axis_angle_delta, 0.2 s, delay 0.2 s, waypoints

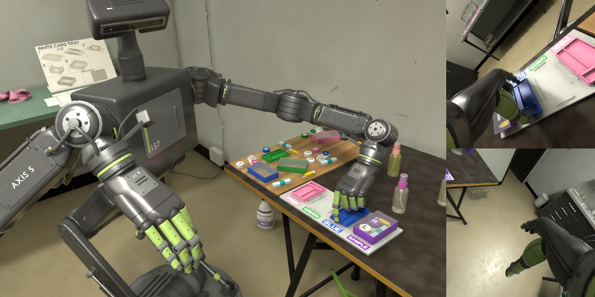R 380 -328 249, 0 0 -100, 100 0 0, 96, tips 15 -12 123, 21 106 124, 4 106 125, -13 107 122, -28 104 102. L 549 180 28, 9 0 -100, 43 90 4, 60, tips 15 4 124, 15 -97 125, 6 -45 63, -10 -43 56, -22 -41 51. Base. Camera 709 -628 620, -51 74 -44, 84 53 -8

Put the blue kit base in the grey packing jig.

right position: 0.0 -0.1 0.0
left position: -0.3 -0.2 -0.1; rotation: 0.30 0.78 0.55 0.7; gripper: 4.5; thumb: 0.0 -1.7 0.1; index: 0.0 1.7 0.1; middle: 0.0 0.0 0.1; ring: 0.0 0.0 0.0; little: 0.0 0.0 0.0
base: 0.0 0.0 0.0
